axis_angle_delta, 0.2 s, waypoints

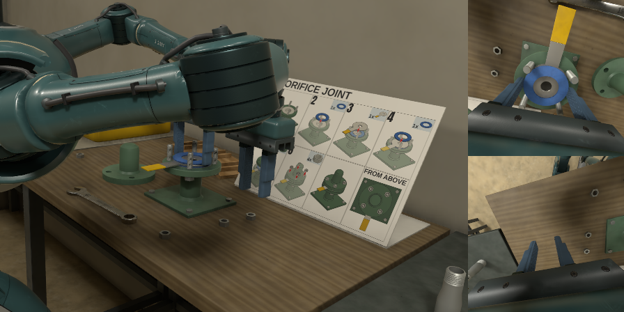R 416 -207 140, 0 -1 -100, -34 94 -1, 34. L 412 90 108, 1 -1 -100, -35 94 -1, 85. Base. Camera 53 -894 412, 41 87 -28, 91 -40 8

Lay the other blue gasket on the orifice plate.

right position: 0.0 0.0 0.0
left position: 0.0 0.0 -0.2; rotation: 0.20 0.98 0.00 0.5; gripper: 9.7
base: 0.0 0.0 0.0
